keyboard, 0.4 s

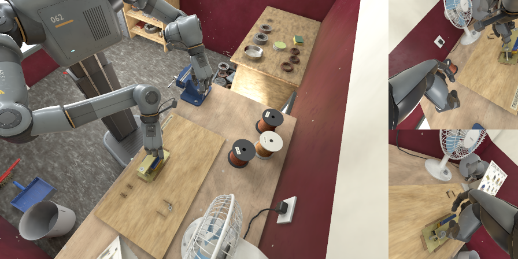R -106 656 294, 0 100 -1, 9 -1 -100, 11, tips 17 27 108, 26 66 109, 6 43 74, -13 41 67. L 45 559 530, 0 100 0, -52 0 86, 9, tips 17 -28 108, 26 -65 109, 6 -43 74, -13 -40 67. Camera 790, 4 86 51, 100 -5 0

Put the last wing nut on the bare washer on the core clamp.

R> d16 r3 s65 q26 x1
